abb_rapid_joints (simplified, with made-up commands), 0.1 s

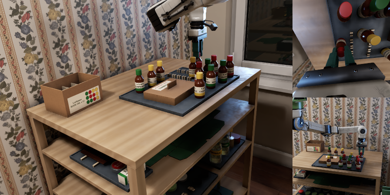R joints 14 69 74 64 -64 -94 -78, 724 -443 97, 0 0 -100, -8 100 0, 23. Torso joints 440. Base. Camera 50 644 412, 64 -67 -38, -74 -66 -8
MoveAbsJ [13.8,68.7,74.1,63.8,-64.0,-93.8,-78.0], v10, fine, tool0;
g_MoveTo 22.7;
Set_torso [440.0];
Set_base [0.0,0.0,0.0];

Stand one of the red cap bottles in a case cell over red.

MoveAbsJ [13.4,71.4,74.5,65.3,-66.6,-95.5,-79.2], v150, fine, tool0;
g_MoveTo 0.0;
Set_base [0.1,0.1,0.0];
